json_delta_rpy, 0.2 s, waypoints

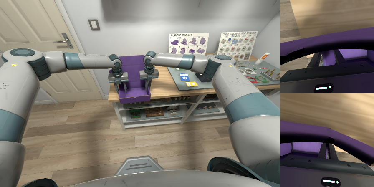R 651 -120 843, -1 0 -100, 4 -100 0, 9. L 644 85 838, 0 -2 -100, 3 -100 2, 48. Base. Head -6 49. Camera 135 -10 1389, 65 -6 -76, -10 -100 0

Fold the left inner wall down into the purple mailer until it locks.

{"right": {"position": {"x": 0.1, "y": 1.3, "z": -0.2}, "grip": 0.05}, "left": {"position": {"x": -0.5, "y": 14.2, "z": -10.6}, "rotation": {"roll": 0.9, "pitch": 0.0, "yaw": -0.1}, "grip": 0.07}, "head": {"pan": 0.2, "tilt": -0.1}}
